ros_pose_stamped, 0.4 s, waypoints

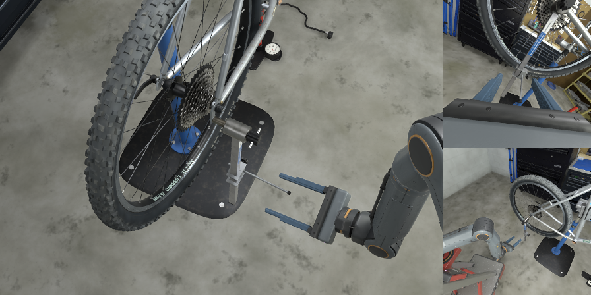R 420 -446 861, 89 -39 -24, -30 -89 33, 82. Camera 467 47 2054, 8 -45 -89, -99 -11 -3
pose: {position: {x: 0.4204, y: -0.4460, z: 0.8615}, orientation: {x: 0.788, y: -0.025, z: 0.570, w: 0.229}}
gripper: {position: 0.0818}

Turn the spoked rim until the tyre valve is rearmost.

pose: {position: {x: 0.5005, y: -0.4041, z: 0.8925}, orientation: {x: 0.776, y: 0.067, z: 0.570, w: 0.260}}
gripper: {position: 0.0968}
